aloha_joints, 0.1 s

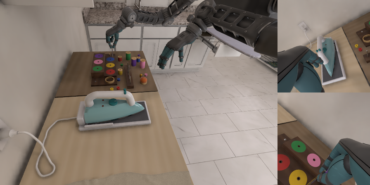R joints 2 43 -5 108 28 -62 24, 544 -387 154, 10 -1 -100, 99 -9 10, 0, tips 15 38 125, 16 55 126, 6 44 70, -10 41 62. L joints 78 39 -94 136 38 -93 97, 395 60 254, 0 0 -100, -100 0 0, 96, tips 15 12 123, 21 -106 124, 4 -106 125, -13 -107 122. Torso joints 550. Base. Camera 778 494 567, -34 -65 -68, -91 42 6
[1.361, 0.681, -1.640, 2.370, 0.668, -1.624, 1.685, 1.00, 0.015, 0.012, 0.123, 0.021, -0.106, 0.124, 0.004, -0.106, 0.125, -0.013, -0.107, 0.122, 0.035, 0.757, -0.087, 1.890, 0.497, -1.084, 0.417, 0.00, 0.015, 0.038, 0.125, 0.016, 0.055, 0.126, 0.006, 0.044, 0.070, -0.010, 0.041, 0.062, 0.550, 0.000, 0.000, 0.000]

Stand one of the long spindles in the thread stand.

[1.361, 0.681, -1.639, 2.370, 0.669, -1.623, 1.684, 1.00, 0.015, 0.012, 0.123, 0.021, -0.106, 0.124, 0.004, -0.106, 0.125, -0.013, -0.107, 0.122, 0.167, 0.764, -0.117, 1.714, 0.573, -1.039, 0.317, 0.00, 0.016, 0.043, 0.123, 0.017, 0.050, 0.125, 0.006, 0.044, 0.069, -0.010, 0.041, 0.062, 0.550, 0.000, 0.000, 0.000]
